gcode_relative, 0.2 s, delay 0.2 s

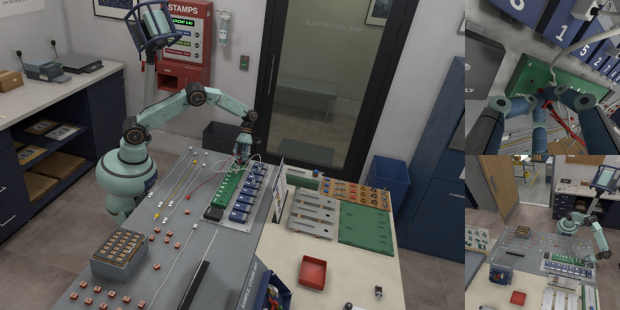R 513 205 960, 1 -52 -85, 0 -85 52, 4, tips 0 -5 142, 12 3 146, -13 2 145. Base. Camera 885 -1425 2023, -21 82 -53, 95 30 8

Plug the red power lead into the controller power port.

G91 G1 X0.8 Y1.0 Z-4.0 A0.1 B0.2 C0.0 S17.6
